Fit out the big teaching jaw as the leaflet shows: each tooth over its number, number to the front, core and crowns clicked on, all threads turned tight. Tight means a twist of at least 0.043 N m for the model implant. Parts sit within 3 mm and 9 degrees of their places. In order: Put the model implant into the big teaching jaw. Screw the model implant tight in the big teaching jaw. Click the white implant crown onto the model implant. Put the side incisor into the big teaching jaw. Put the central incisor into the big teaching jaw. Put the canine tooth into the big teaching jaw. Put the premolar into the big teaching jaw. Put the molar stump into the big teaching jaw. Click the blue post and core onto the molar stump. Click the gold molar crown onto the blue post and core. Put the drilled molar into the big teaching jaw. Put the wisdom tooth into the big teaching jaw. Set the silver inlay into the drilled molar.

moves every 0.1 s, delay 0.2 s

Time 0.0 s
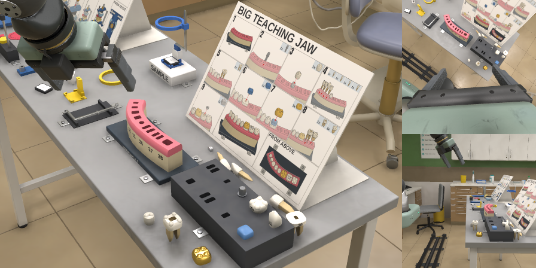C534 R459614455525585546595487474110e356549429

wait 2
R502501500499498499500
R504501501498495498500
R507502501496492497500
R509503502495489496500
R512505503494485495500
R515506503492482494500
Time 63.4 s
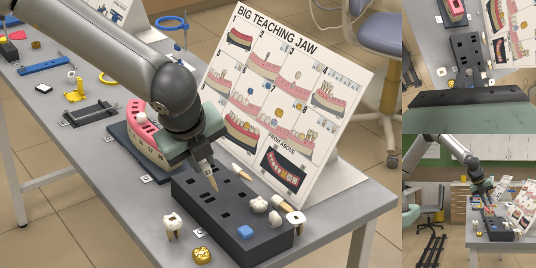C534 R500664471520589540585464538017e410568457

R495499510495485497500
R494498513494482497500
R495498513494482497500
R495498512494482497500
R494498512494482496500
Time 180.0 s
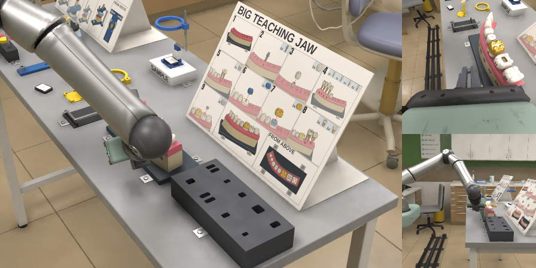C534 R459688513470560574592497540007e408598499

R495517496508503505500e520509487
R497515498e514507491
R498512500e510502491
R500507500500500500500e507499492
R501503500
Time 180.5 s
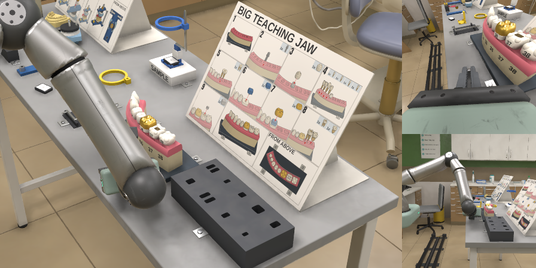C534 R456697511469545583594500535007e420604492

R500501500500500500515
hold
hold
hold
hold
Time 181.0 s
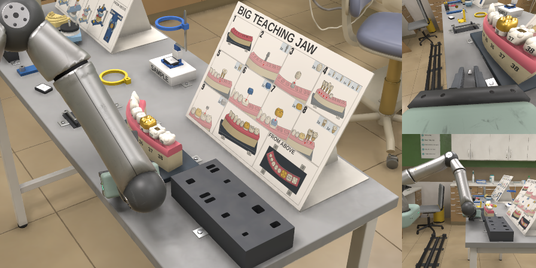C534 R456698511469545584594500535022e422604490

hold
R500500500498500499500
R500499500495500498500
R500499501491499496500
R500499501486499495500
R499499501483499494500
R500500501482499493500e471488516
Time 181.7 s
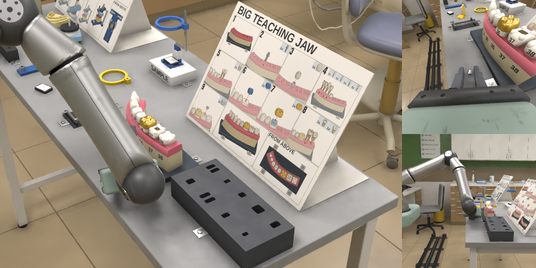C534 R456698511470552580593500536022e418601491

R500501501482499493500
R500501501482499494500
R500501501484499494500e473497516
R500502501486498494500
R500502500488499495500
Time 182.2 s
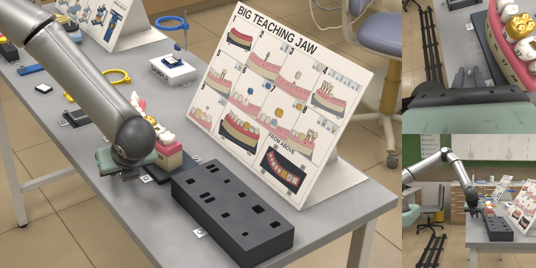C534 R456698511477579557593500537022e403595499

R500501500491500497500
R500501500494499498500
R500501500496499498500
R500500500498500499500
hold
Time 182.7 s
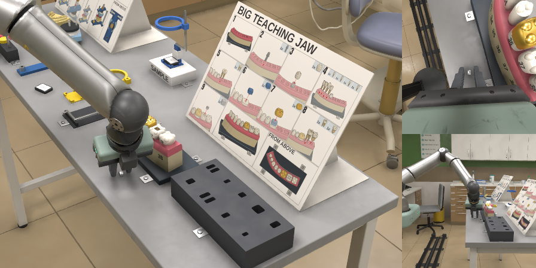C534 R456699512483590540592500539022e393595504

hold
R500500500500500500478
hold
hold
hold
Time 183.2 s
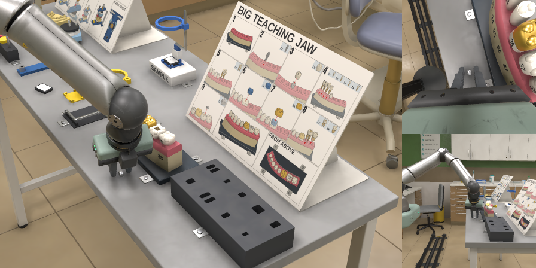C534 R456699512484591539592500539017e392595505

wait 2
R500495500
R501487500
R504477502500498500500e495492496
R509470506500496500500e496492495
R516465511500492500500e503493493
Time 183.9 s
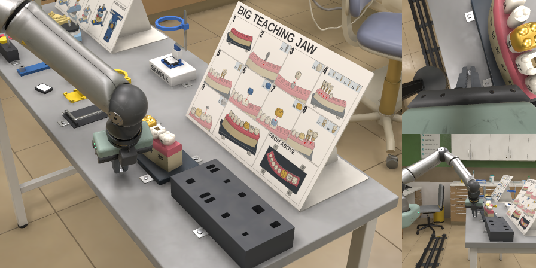C534 R456696512484591539592500539007e392593504

R523463514500489501500e511497493
R529466516500488501500e519504493
R530472517500487500500e524509494
R526484515500488500500e524512495
R521495512501491500500e521514497
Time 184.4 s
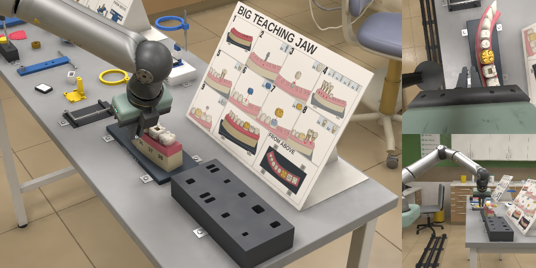C534 R466678518477591535585500553007e395591501

R512504507501495500500
R504506502
R501504500
hold
hold
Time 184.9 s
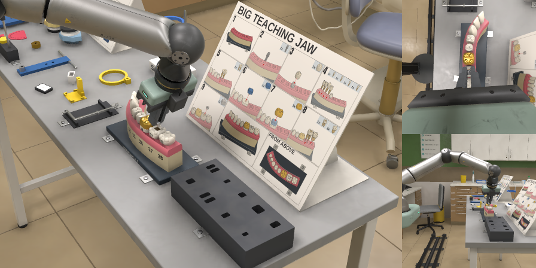C534 R475675523472591532576500565007e404597500

hold
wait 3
R500502500
R500503500
R500503500
R500503500
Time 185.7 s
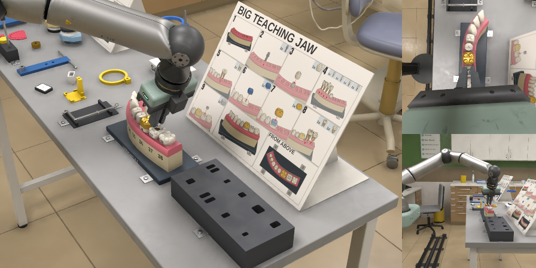C534 R475676523473591532576500565007e405597500

hold
hold
hold
R499500500
hold
hold
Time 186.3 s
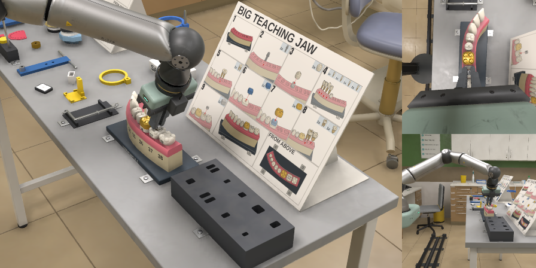C534 R475677523473591532576500565007e405598500

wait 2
R500501500
R500502500
R500503500
hold
R500501500
hold
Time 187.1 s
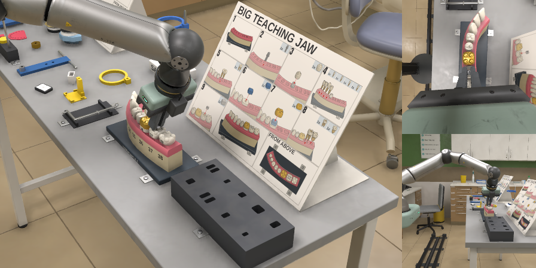C534 R475677523473591532576500565007e405598500

hold
R500501500500500500513
hold
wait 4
R501496499
R502489498500500500520
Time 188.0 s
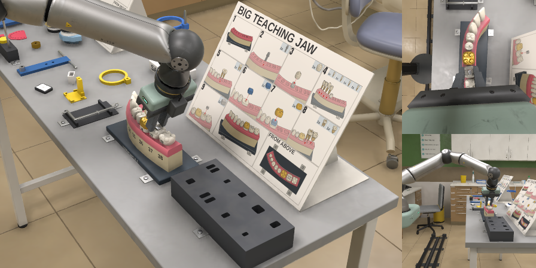C534 R475678523473591532576500565020e405598500

R503480496
R502473494
R497467492e493485494
R492465491
R490470493
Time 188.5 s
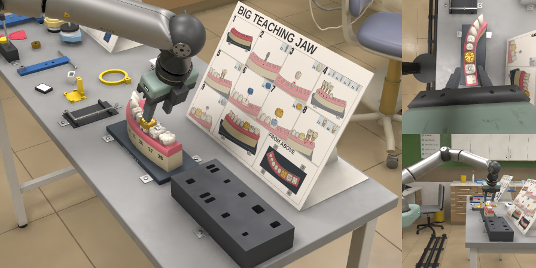C534 R476668521473591532576500565040e404594498

R492477494
R495486496
R497492498
R498496500
R499499500
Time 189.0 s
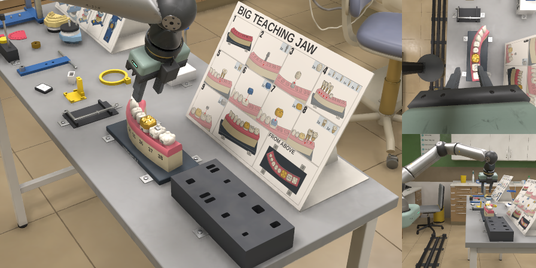C534 R472655518473591532576500565040e399586494

hold
hold
hold
hold
hold
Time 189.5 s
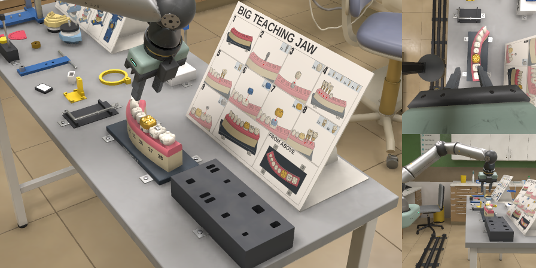C534 R472654518473591532576500565040e399585494

hold
hold
hold
hold
hold
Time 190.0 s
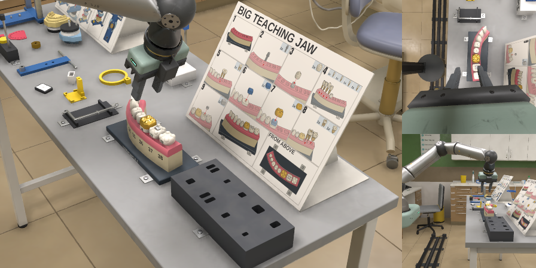C534 R472654518473591532576500565040e399585494

done
